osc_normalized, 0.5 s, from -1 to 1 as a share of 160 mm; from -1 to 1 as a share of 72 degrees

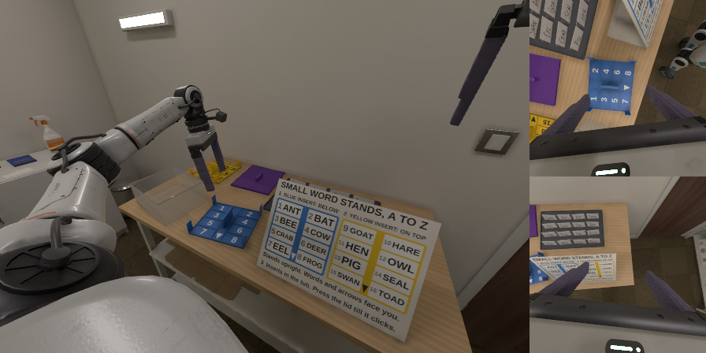R 562 36 520, 41 6 -91, 14 -99 0, 128. L 388 620 250, 13 -14 -98, -72 -69 1, 128. Base. Camera 130 69 586, 57 65 -50, 75 -66 0

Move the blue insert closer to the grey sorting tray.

[0.000, 0.000, 0.000, 0.000, 0.000, 0.000, -1.00, 0.146, 0.086, -0.279, 0.074, 0.102, 0.182, -1.00, 0.000, 0.000, 0.000]
